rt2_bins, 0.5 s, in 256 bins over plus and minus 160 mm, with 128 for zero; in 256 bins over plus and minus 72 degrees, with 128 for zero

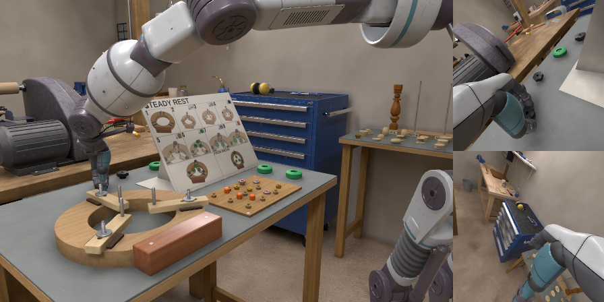R 599 53 573, 0 0 -100, 100 0 0, 119, tips 21 -14 152, 30 130 154, 6 130 155. L 133 984 23, 0 0 -100, -94 -35 0, 30, tips 22 -32 153, 34 -82 154, 8 -84 154. Base. Camera -887 663 373, 97 -5 -24, -5 -100 0

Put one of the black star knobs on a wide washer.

0 128 128 128 128 128 128 0 128 128 128 128 128 128 128 128 128 128 128 135 128 128 128 221 128 128 128 128 128 128 128 128 128 128 128 128
